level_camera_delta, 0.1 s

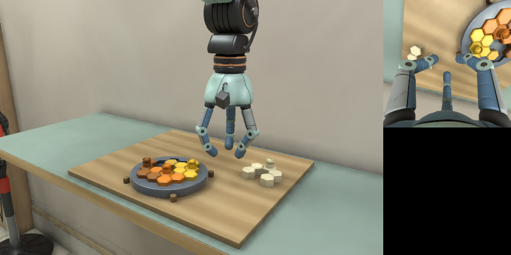R 69 225 586, 0 100 -1, -73 0 68, 39, tips 0 -28 147, 24 14 147, -24 14 147. Camera 303, 0 30 95, 100 1 0

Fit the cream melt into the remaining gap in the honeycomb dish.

R556502508500533500501t500499500i501500500m500500500
